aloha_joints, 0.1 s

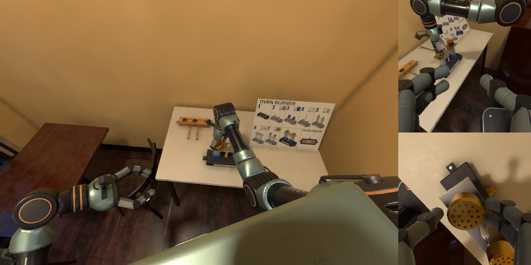R joints 20 3 80 3 -99 56, 528 -259 179, 1 0 -100, 56 -83 1, 57, tips 0 -38 145, 12 36 147, -12 36 146. L joints -14 21 136 77 -84 30, 334 72 401, 11 -88 -46, -99 -7 -11, 42, tips 0 30 146, 12 -29 147, -12 -29 147. Torso joints 930. Base. Head -18 53. Camera 124 -23 884, 57 -19 -80, -31 -95 0
[-0.249, 0.363, 2.379, 1.350, -1.472, 0.519, 0.33, 0.000, 0.030, 0.146, 0.012, -0.029, 0.147, -0.012, -0.029, 0.147, 0.347, 0.051, 1.398, 0.047, -1.733, 0.970, 0.45, 0.000, -0.038, 0.145, 0.012, 0.036, 0.147, -0.012, 0.036, 0.146, 0.930, 0.000, 0.000, 0.000, -0.314, 0.925]

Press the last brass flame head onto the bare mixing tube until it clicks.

[-0.250, 0.363, 2.379, 1.350, -1.472, 0.518, 0.33, 0.000, 0.030, 0.145, 0.012, -0.029, 0.147, -0.012, -0.029, 0.147, 0.354, 0.054, 1.451, 0.050, -1.794, 0.972, 0.46, 0.000, -0.038, 0.145, 0.012, 0.037, 0.147, -0.012, 0.037, 0.147, 0.930, 0.000, 0.000, 0.000, -0.313, 0.925]
